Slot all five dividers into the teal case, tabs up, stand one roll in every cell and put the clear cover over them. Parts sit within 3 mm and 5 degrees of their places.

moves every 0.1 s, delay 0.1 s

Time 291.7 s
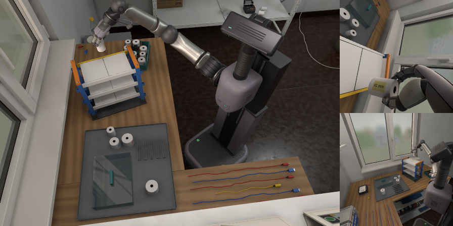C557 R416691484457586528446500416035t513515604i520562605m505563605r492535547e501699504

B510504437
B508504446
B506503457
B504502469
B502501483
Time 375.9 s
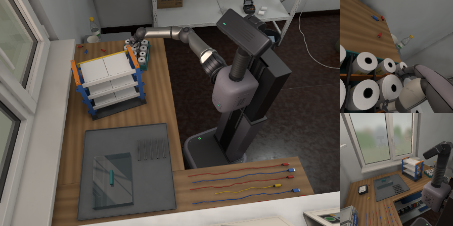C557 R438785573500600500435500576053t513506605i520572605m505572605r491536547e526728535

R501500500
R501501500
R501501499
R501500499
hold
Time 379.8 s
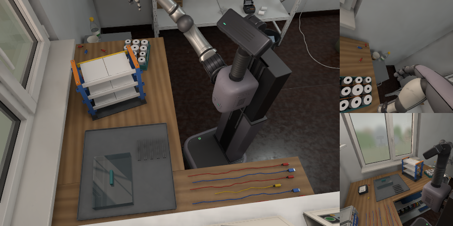C557 R451698563500600500435500576066t513500605i520579605m505579606r492534556e521702527

hold
B499499507
B497498519
R500499499 B495497534
B494496546
B492495556
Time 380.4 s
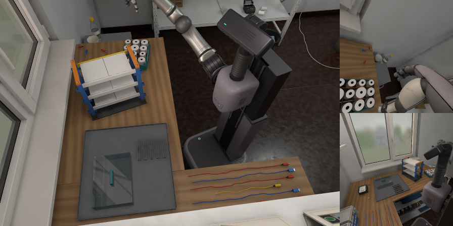C557 R445698556500600500431500573066t513500605i520579605m505579606r492534556e518702524

B491495564
B490494570
B490494574
B490493574
B490494571
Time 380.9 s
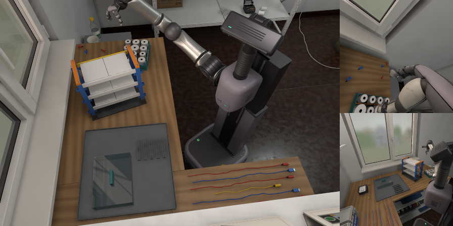C557 R425698522500600500415500553066t513500605i520579605m505579606r492534556e503702509

B491494566
B492495559
B493496549
B495497537
B497498524
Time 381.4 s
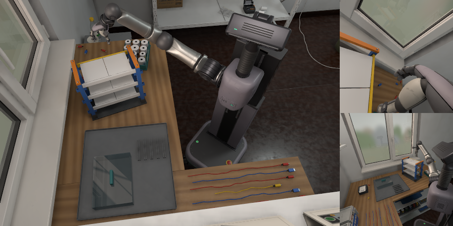C557 R414698486500600500405500532066t513500605i520579605m505579606r492534556e493702491

B498499511
B500499508
B502498517
B503496531
B504494543
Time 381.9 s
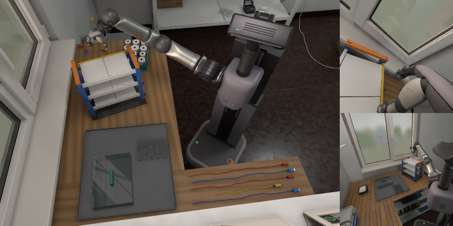C557 R412698475500600500403500525066t513500605i520579605m505579606r492534556e490702485

B505493554
B507492563
B507491570
B507491574
B508491575
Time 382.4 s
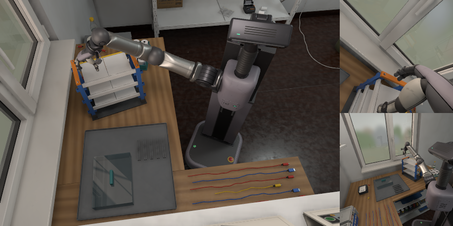C557 R407698435500600500400500504066t513500605i520579605m505579606r492534556e481702462

B508491573
B507491569
B506492563
B505494554
B504495543
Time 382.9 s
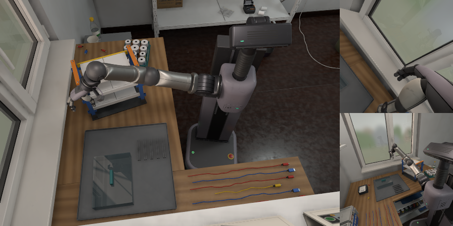C557 R413698384500600500403500478066t513500605i520579605m505579606r492534556e477702430

B503496531
B502498518
hold
hold
hold
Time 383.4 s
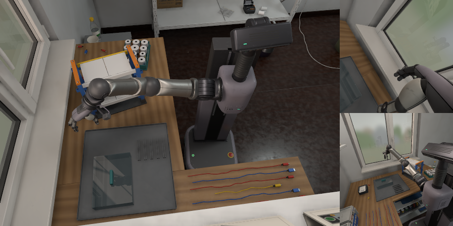C557 R419698366500600500405500468066t513500605i520579605m505579606r492534556e478702418

hold
hold
hold
hold
R502505498500497500500
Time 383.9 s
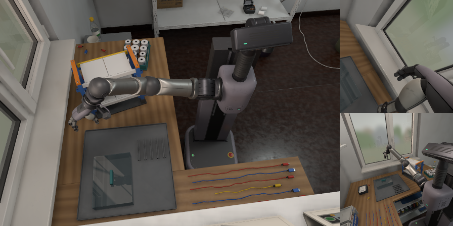C557 R419698366500600500405500468066t513500605i520579605m505579606r492534556e478702419

R503512495500492500500
R505523492500486500500
R506531489500482500500
R507537487500479500500
R507539485500478500500
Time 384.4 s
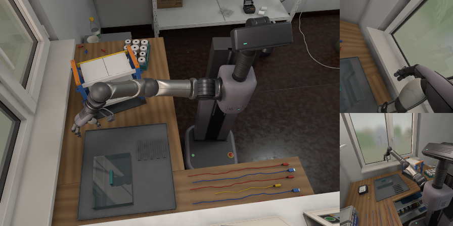C557 R420706364500600500412500453066t513500605i520579605m505579606r492534556e476708421

R508539485500477500500
R508539485500476500500
R507539485499476500500
R507540485499477499500
R507540486500477499500
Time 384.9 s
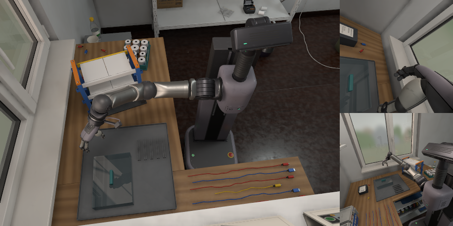C557 R423723357500600500432500427066t513500605i520579605m505579606r492534556e473719426

R507539486500477500500
R507539486500477500500
R507540485499477500500
R507540485499477500500
R507540485500477500500
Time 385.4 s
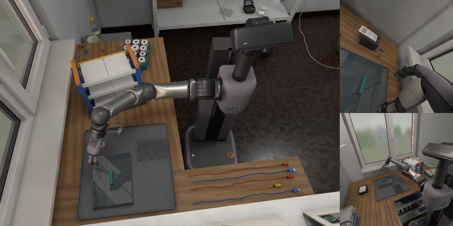C557 R425740351500600500460500408066t513500605i520579605m505579606r492534556e472725428

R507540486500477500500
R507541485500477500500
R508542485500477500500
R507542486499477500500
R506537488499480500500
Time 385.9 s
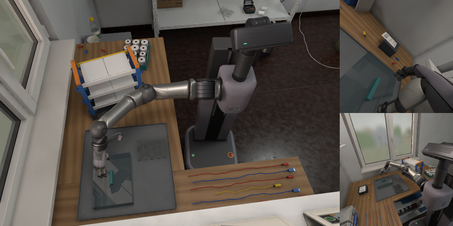C557 R428758344500600501493501400066t513500605i520579605m505579606r492534556e472724426

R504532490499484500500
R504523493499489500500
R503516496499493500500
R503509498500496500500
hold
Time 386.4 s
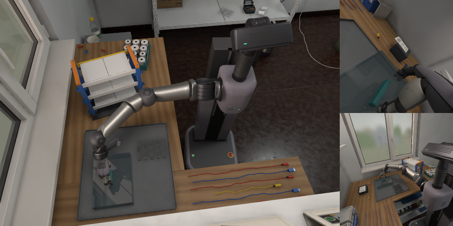C557 R429769341500600500513500401066t513500605i520579605m505579606r492534556e474722418

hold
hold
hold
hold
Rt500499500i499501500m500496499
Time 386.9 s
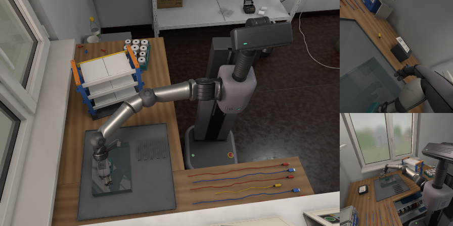C557 R429770341500600500514500401066t513500605i520579605m505579606r492534556e474722417

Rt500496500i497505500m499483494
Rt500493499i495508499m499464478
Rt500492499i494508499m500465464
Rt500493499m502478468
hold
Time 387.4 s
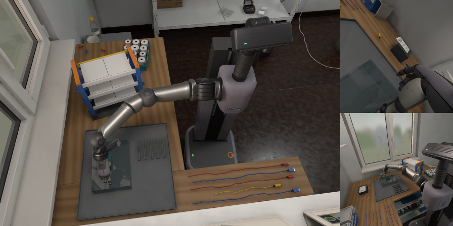C557 R429770341500600500514500401059t512492604i514588604m505540577r492534556e474722417

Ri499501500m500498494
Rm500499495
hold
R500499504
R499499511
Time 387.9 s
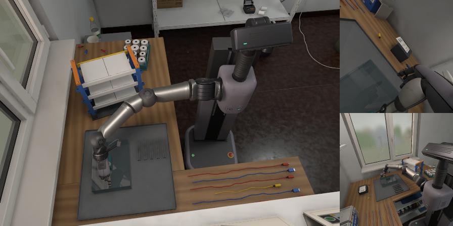C557 R429770341500600500514500401061t513489603i513588604m505537563r492534556e474722417

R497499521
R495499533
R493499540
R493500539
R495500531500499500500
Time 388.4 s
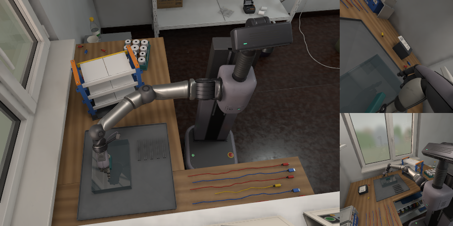C557 R427770352500600500514500401060t513489603i513588604m505537563r492534556e472727426

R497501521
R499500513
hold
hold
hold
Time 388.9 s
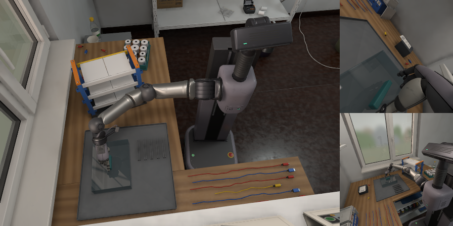C557 R425771359500600500515500401060t513489603i513588604m505537563r492534556e472732433

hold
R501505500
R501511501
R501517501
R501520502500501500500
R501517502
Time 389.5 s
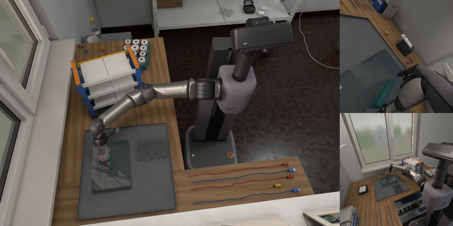C557 R425775359500600500515500401060t513489603i513588604m505537563r492534556e472733433

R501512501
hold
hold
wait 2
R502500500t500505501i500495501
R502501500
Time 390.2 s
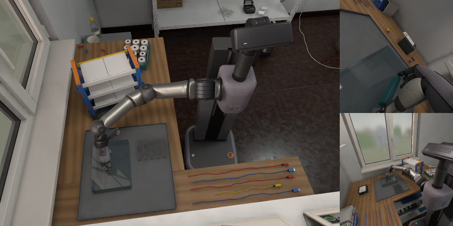C557 R425779360500600500514500401060t513489603i513588604m505537563r492534556e472733434

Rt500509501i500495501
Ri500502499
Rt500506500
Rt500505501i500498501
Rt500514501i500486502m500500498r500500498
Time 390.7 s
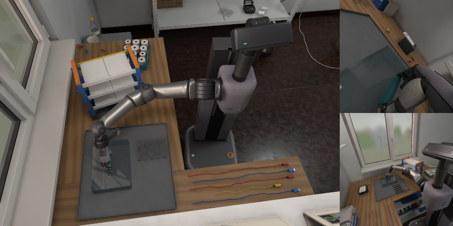C557 R425779359500600500514500401050t513498604i513583606m505537563r492534556e472734434

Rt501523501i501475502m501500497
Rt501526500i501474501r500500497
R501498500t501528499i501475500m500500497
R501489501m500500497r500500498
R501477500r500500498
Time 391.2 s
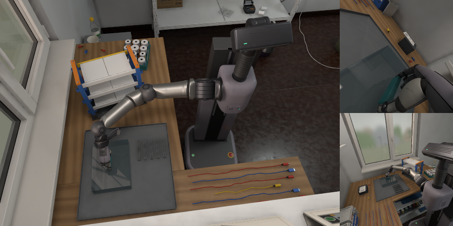C557 R425779360500600500514500401044t513500605i513578607m506537559r492534553e472734434

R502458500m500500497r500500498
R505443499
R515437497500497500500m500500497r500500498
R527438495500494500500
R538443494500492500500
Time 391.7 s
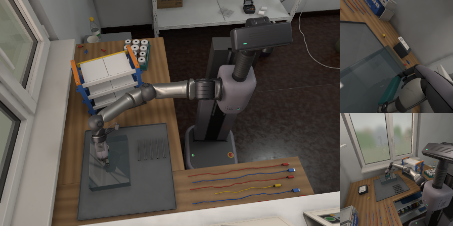C557 R426763359500600500515500401044t512500605i512577607m505537555r492534550e472732433

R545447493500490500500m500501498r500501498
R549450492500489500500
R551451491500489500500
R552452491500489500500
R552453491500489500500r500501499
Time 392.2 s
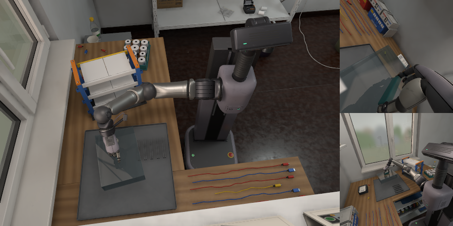C557 R444741356500600500528500404045t512500605i512577607m505538553r492535548e472730433

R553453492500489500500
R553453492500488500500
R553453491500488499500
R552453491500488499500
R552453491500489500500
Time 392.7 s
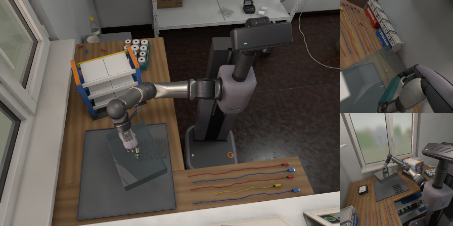C557 R466722352500600500544500410045t512500605i512577607m505538552r492536547e472722428

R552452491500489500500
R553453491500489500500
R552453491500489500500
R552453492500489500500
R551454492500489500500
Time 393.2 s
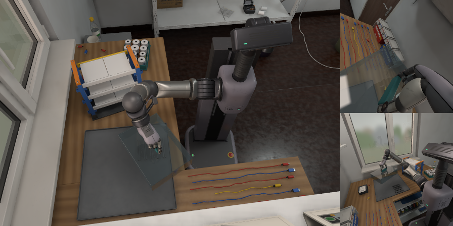C557 R487703348500600500558500418045t512500605i512577607m505538552r492536547e476709419

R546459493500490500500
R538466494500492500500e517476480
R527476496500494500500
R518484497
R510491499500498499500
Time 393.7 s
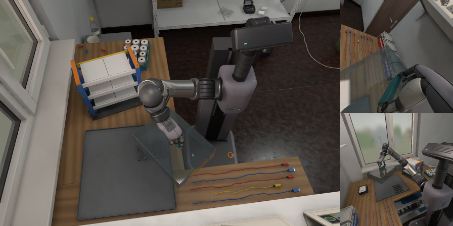C557 R504687345500600500568500427045t512500605i512577607m505538552r492536547e483697411

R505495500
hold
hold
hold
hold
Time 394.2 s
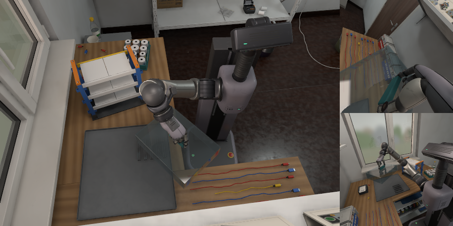C557 R507685345501600501569500428045t512500605i512577607m505538552r492536547e484695409

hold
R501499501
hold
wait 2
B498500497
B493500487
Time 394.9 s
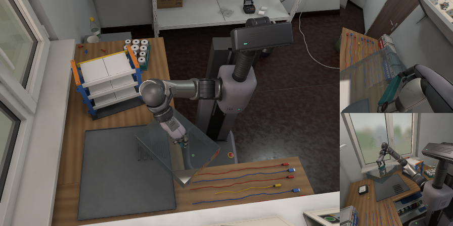C557 R506685345501600501569500428045t512500605i512577607m505538552r492536547e484695410

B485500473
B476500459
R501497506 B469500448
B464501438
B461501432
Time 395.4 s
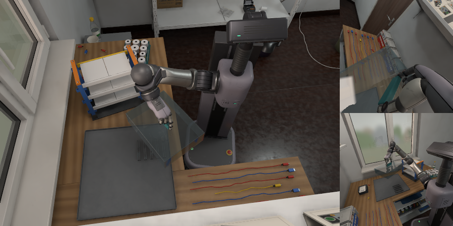C557 R493685368501600500558500419045t512500605i512577607m505538552r492536547e480696431

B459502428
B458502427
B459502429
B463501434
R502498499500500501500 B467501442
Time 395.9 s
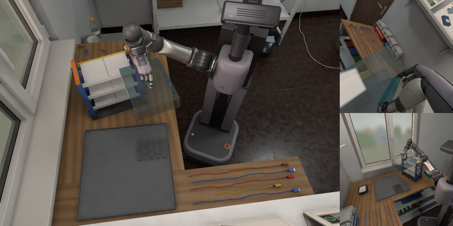C557 R476685418501600500535500406045t512500605i512577607m505538552r492536547e481695481

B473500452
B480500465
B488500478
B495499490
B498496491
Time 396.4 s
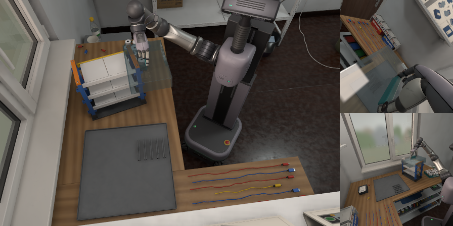C557 R474685445500600500521500402045t512500605i512577607m505538552r492536547e488695510

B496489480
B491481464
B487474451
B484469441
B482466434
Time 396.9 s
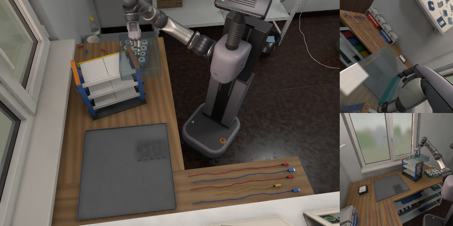C557 R462685467500600500509500400045t512500605i512577607m505538552r492536547e485695528

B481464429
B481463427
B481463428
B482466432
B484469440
